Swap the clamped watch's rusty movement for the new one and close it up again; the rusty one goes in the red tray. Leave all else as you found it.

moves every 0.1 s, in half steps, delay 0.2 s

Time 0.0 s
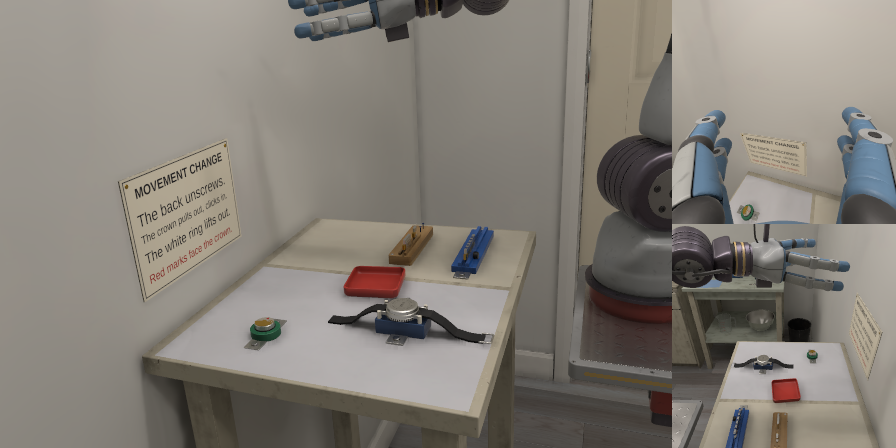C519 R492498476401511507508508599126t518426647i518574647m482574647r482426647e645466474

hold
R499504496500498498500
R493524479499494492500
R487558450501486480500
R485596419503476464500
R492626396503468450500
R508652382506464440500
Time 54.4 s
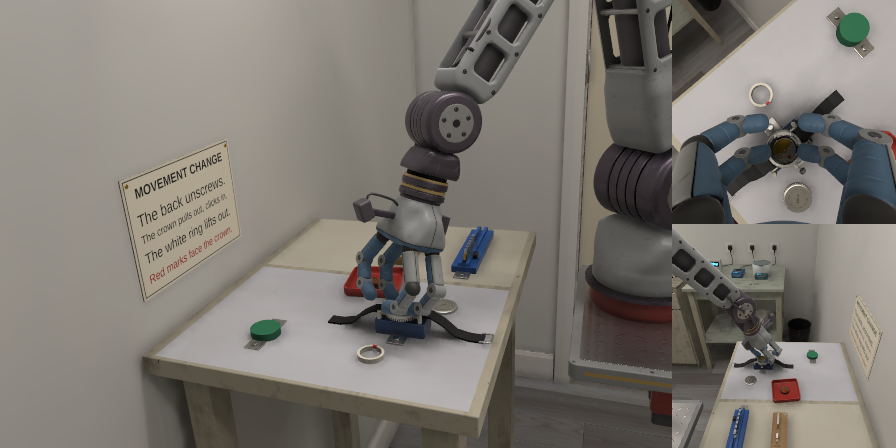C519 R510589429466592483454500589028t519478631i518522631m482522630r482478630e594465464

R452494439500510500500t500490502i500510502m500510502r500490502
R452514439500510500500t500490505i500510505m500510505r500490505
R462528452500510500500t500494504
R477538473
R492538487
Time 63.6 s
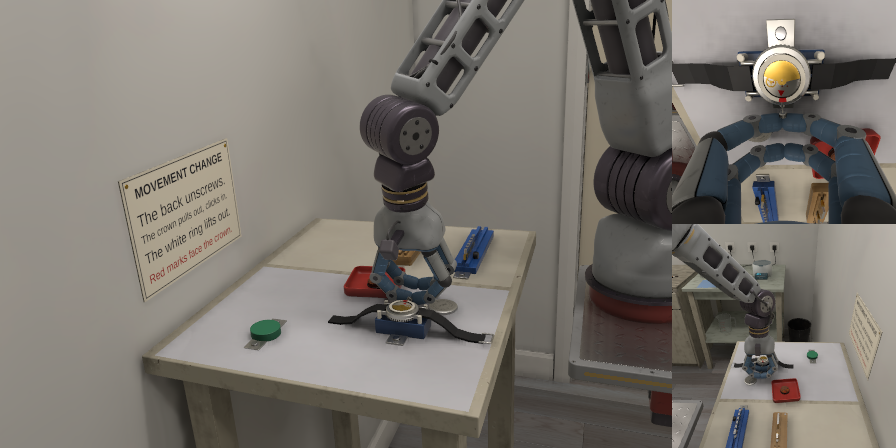C519 R521594445505599513408500540000t519493631i518505631m482506632r482494632e583468461

Rt500506496i500491494m500490494r500510493
R500500500t499505497i500492495m500491495r500509495
Rt499503498i500495497m500494497r500506497
R498500498t500502499i500496498
R499500496i500495498
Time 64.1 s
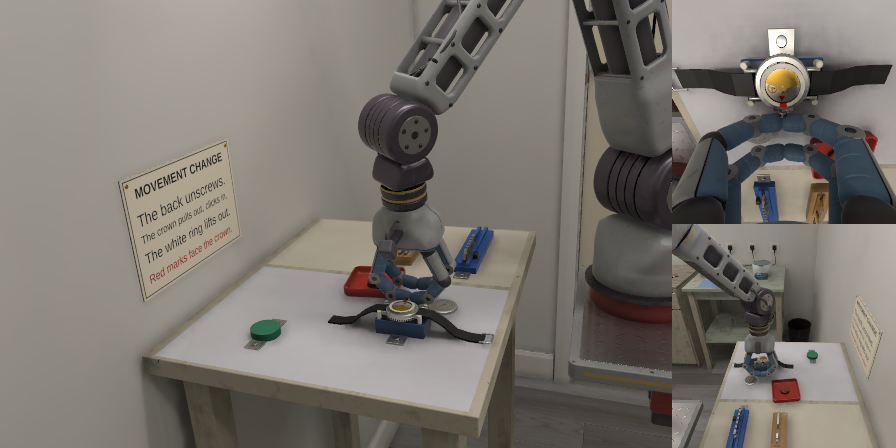C519 R521594444506599513408500539000t519493630i518504630m482506631r482494631e583468460

R497500494t500503498i500494497m500493496r500507496
R497500494t500503498i500494497m500493497r500507497
R497500494t500504498i500493496m500492496r500508496
R495498491i500492496m500491496r500509496
Rt500505497i500491495m500491495r500510495
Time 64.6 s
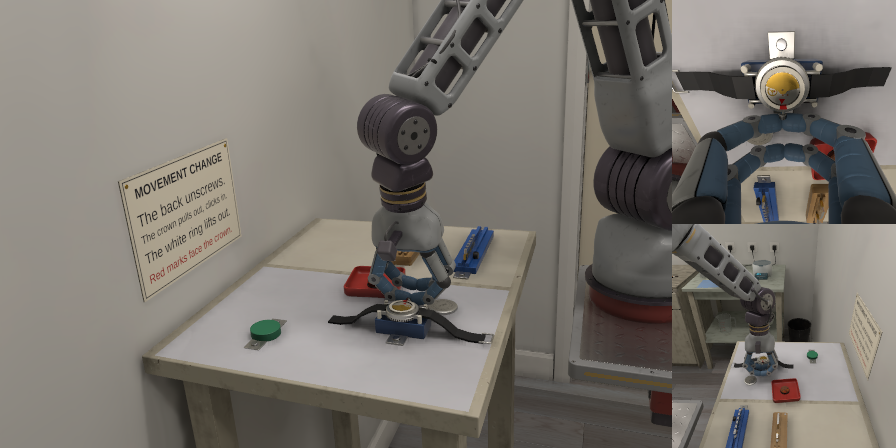C519 R521594444506599513408500540000t518493631i518505631m482506631r482494631e582468460

R495500491m500490494r500510494
Rt500506496i500490494m500489493r500511493
hold
hold
R502492502
R507482511500496500500
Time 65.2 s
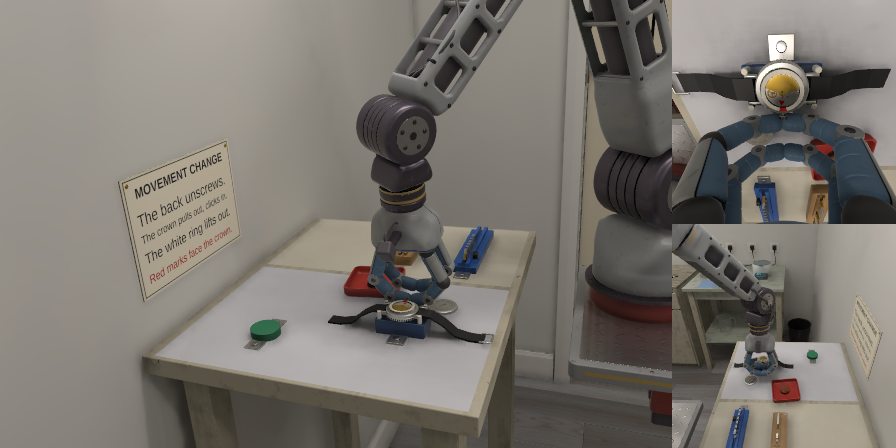C519 R520594443506599513408500540000t518493631i518504631m482505632r482495632e582468460

R509464511496480501500
R509452507490462503500i500492494m500490493r500510493
R510456501485450504500
R510468499484446502500
R508478501486454500500m500490494
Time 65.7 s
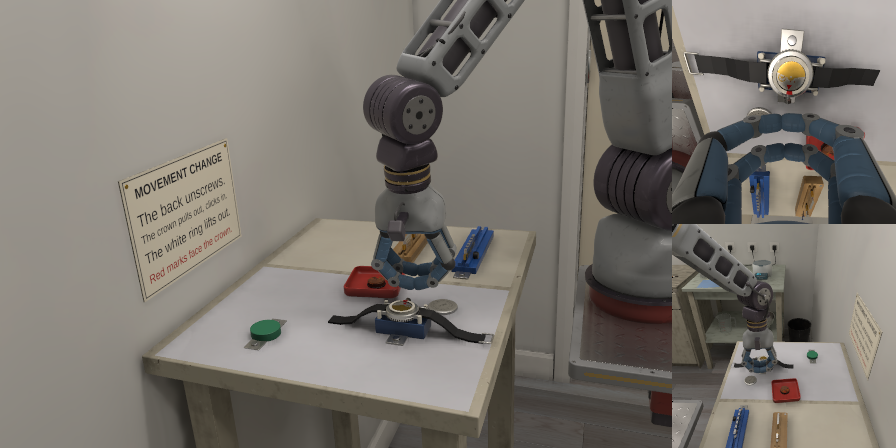C519 R522588445504599511405500530000t518493631i518504631m482505632r482495632e589466463

R504486501490466501500
R502492500494480501500
Rt500502499i500497498m500495497r500505497
Rt500501499m500496497r500504497
Ri500498498
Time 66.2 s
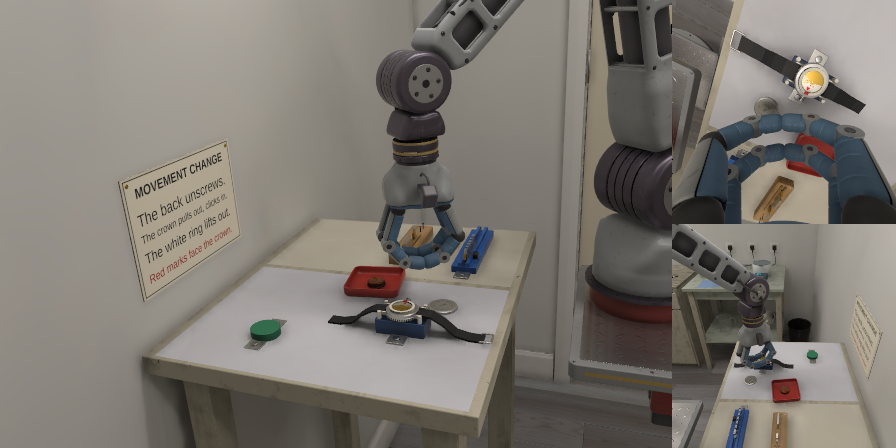C519 R523581445499600500400499491000t518493630i518504631m482506631r482494631e597464467

Rt500501499i500498498m500497498r500503498
Rt500494505i500505504m500505505r500496504
Rt500473516i500528517m500527516r500473516
Rt500453518i500549519m500549518r500451518
Rt500444510i500561511m500561510r500439510
Rt500462501i500543501m500543501r500457501
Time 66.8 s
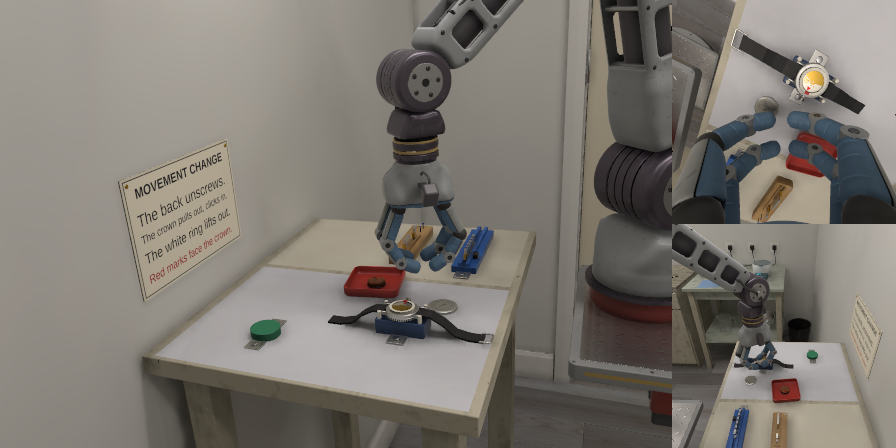C519 R523581445499600500400499490026t519477642i518519642m482520642r482481642e597464467

Rt500481498i500523497m500523497r500477497
Rt500492498i500510497m500509497r500491497
hold
Rt500497499i500502499m500502499r500498499
R500500500500498500500t500505500i500499500m500499500r500501500
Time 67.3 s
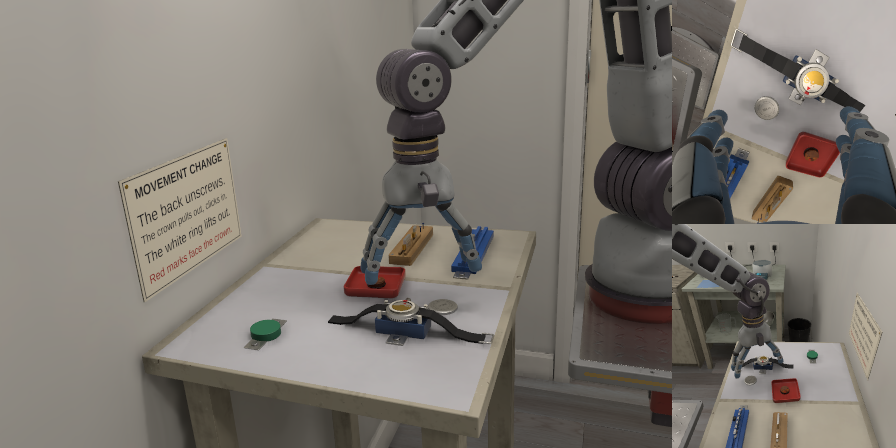C519 R523581445499600500400499490126t519427647i518573647m482573647r482427647e597464467

R502502500500484500500t500511500i500495500m500494500r500505500
R504502499500468500500t500512500i500492500m500491500r500508500
R506500499500448500500t500510499i500490499m500490499r500510499
R506500499500434500500t500507499i500490499m500490499r500510499
R506500499500428500500t500505500i500490500m500490500r500511500
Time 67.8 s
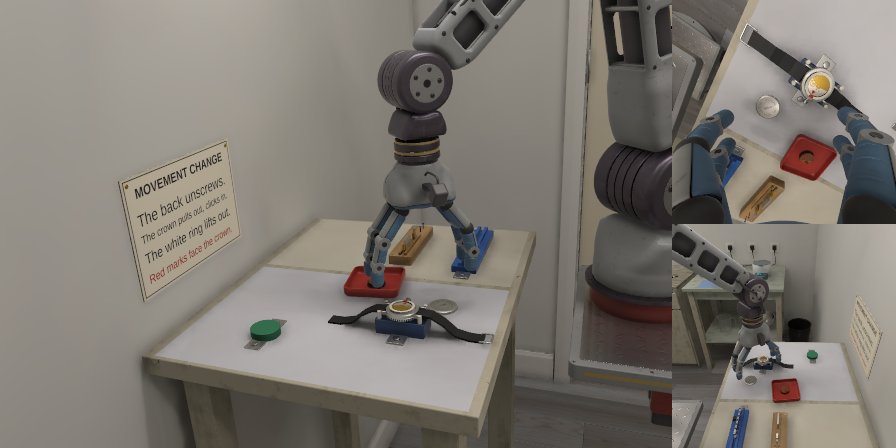C519 R524582445499600500403499474114t519437647i518567647m482567647r482433647e597464467

R506502499500428500500t500504500i500490500m500490500r500511500
R508502499500426500500t500504500i500489500m500489500r500511500
R508502499500426500500t500505500i500489500m500488500r500511500
R508500499500426500500t500507500i500489500m500488500r500511500
R506500499500426500500t500507500i500489500m500488500r500512500
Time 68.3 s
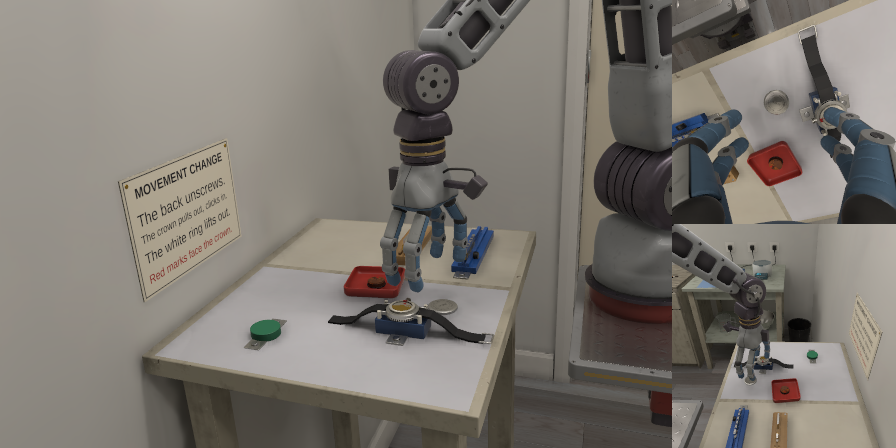C519 R526582444499600500440499420089t519446646i518551647m482551647r482449646e599463467

R506502499500426500500t500508500i500488500m500488500r500512500
R508502499500426500500t500508500i500488500m500489500r500511500
R508502499500424500500t500508500i500495500m500495500r500505500
R508500499500424500500t500509500i500495500m500496500r500505500
R506500499500426500500t500510500
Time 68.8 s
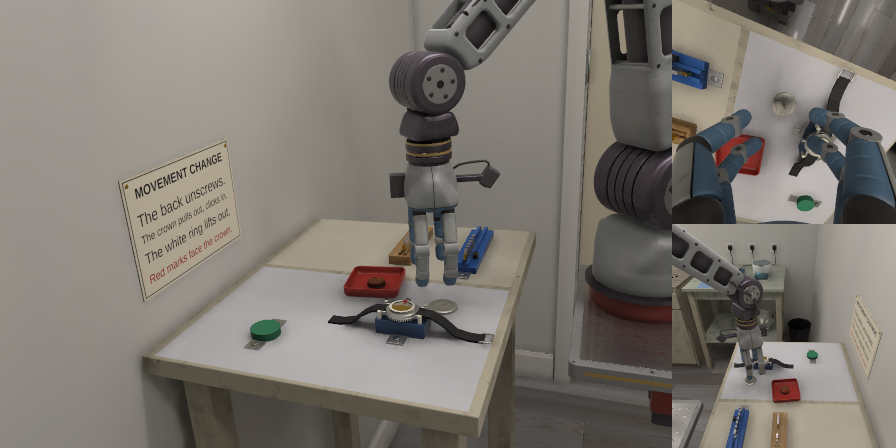C519 R528582444499600499503499400061t519458646i518534647m482534647r482466646e600463468

R506504499500428500500t500502500i500495499m500495499r500504499
R508516499500432500500t500504499i500489498m500490498r500510498
R508528499500442500500t500502500i500499500m500499500r500500501
R506540501500464500500t500503500i500499500m500499500r500501500
R504542501i500505501m500505501r500495501
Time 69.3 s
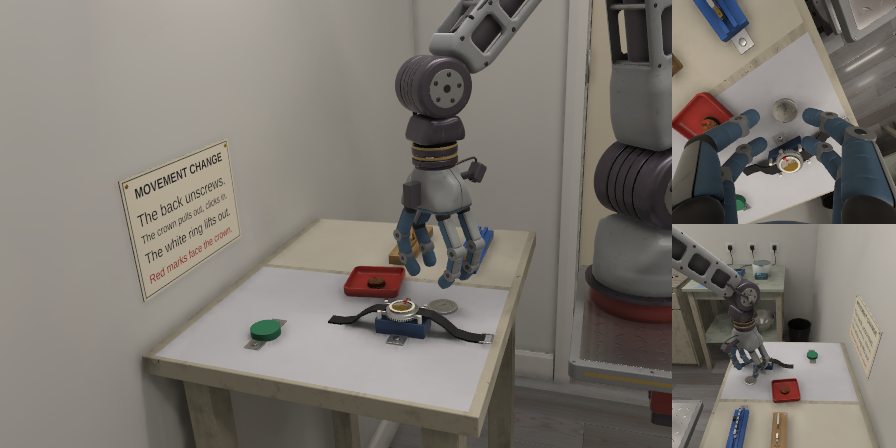C519 R530584444500600500563500422044t519466646i518526646m482527645r482473645e600463468

R502528500
hold
hold
hold
R500510500t500503500i500496500m500497500r500503500
R502520500502500500500t500504500i500495500m500495500r500505500
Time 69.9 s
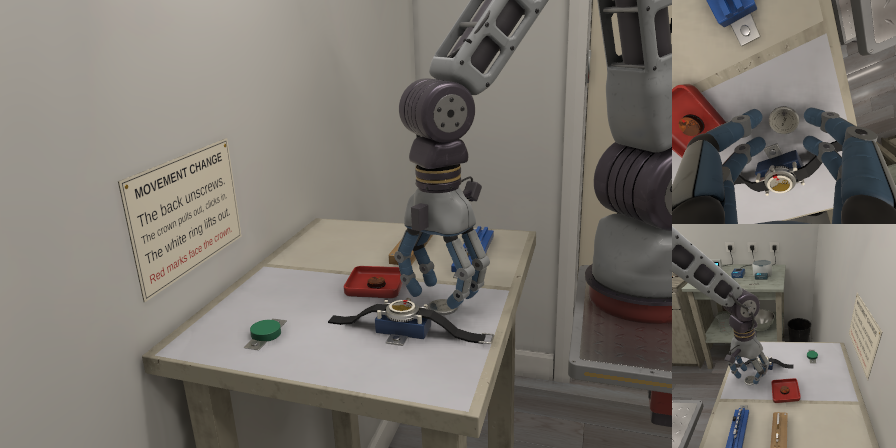C519 R530591444500600500571500429046t519469646i518530647m482531646r482469646e596464466

R500522500t500504500i500495500
R500514500t500504500i500495500m500495500r500505500
R500508502t500504500i500495500m500496500r500505500
Rt500504500i500495500m500496500r500505500
Rt500504500i500495500m500496500r500505500
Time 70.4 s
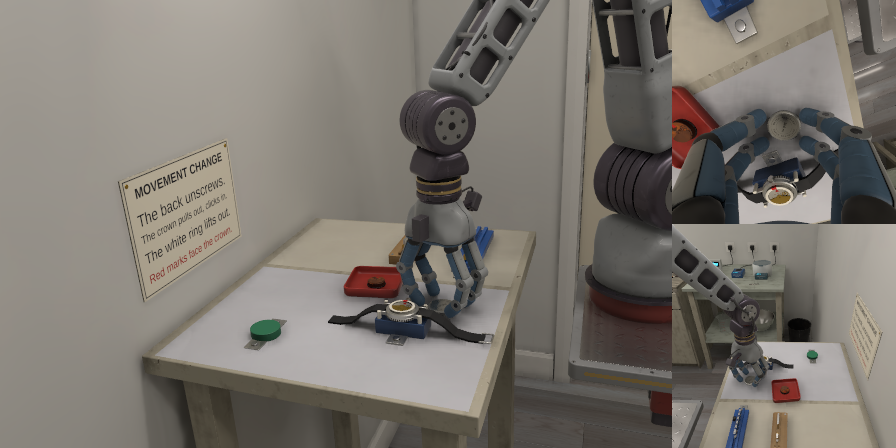C519 R530595444500600500571501429036t519473646i518525647m482526646r482474646e593465465

Rt500504500i500495500m500496500r500505500
Rt500504500i500495500m500496500r500505500
Rt500504500i500495500m500496500r500505500
Rt500504500i500495500m500496500r500505500
Rt500504500i500495500m500496500r500505500
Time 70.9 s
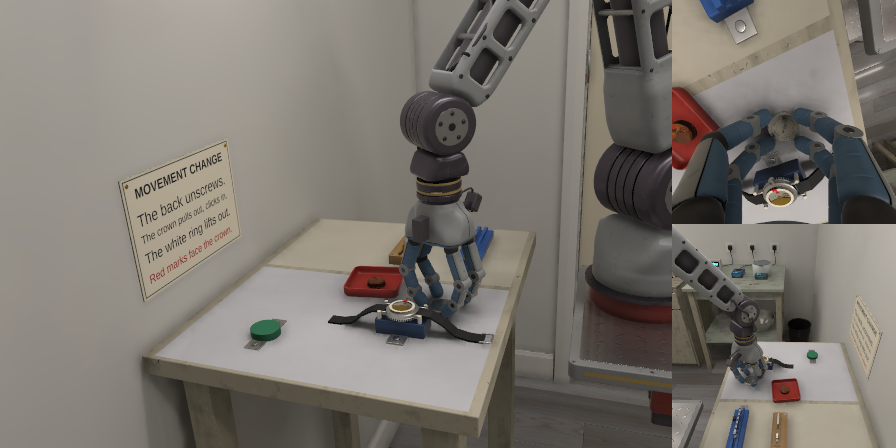C519 R531595444499600500571501429021t519480646i518517647m482519646r482482646e593465465

Rt500504500i500499500m500496500r500502500
Rt500504500m500496500r500500499
Rt500504500m500499500
Rt500504500
Rt500502499i500494498m500495498r500506498
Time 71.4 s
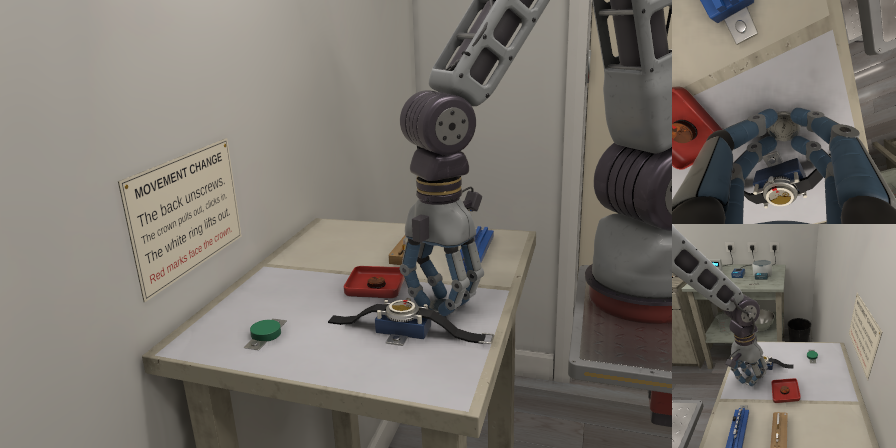C519 R530595444499600500571501429014t519486646i518515647m482516647r482483647e593465465

Rt500507497i500486495m500487495r500513496
Rt500512494i500479491m500480491r500520492
Rt500513494i500478490m500479491r500522491
R500496500
R498478498500496500500
R495456495500488500500
R486444486500468500500
R473444476500446500500
